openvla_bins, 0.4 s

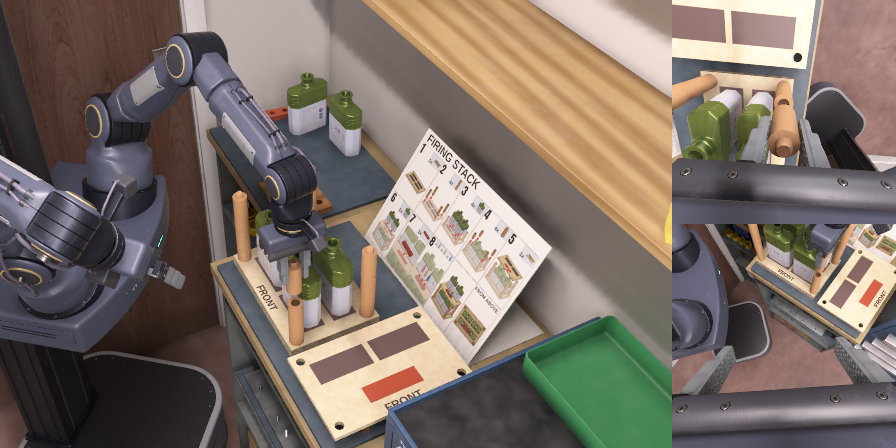R -286 66 1203, 20 28 94, 93 26 -28, 110. L -77 91 1500, -1 74 67, -89 30 -35, 29. Base. Camera 1300, 1 -74 -67

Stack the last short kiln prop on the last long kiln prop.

128 128 128 128 128 128 255 128 134 131 128 128 128 57 128 128 128
